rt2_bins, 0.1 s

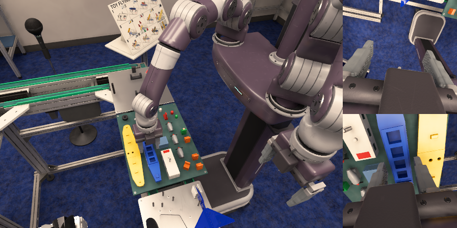R 477 72 984, 0 0 -100, 100 -1 0, 50. L 252 400 1234, 0 0 -100, 0 -100 0, 94. Base. Camera 563 522 1685, -23 -62 -75, -95 32 3

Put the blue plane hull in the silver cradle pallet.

0 128 129 124 128 128 128 118 128 128 128 128 128 128 0 128 128 128
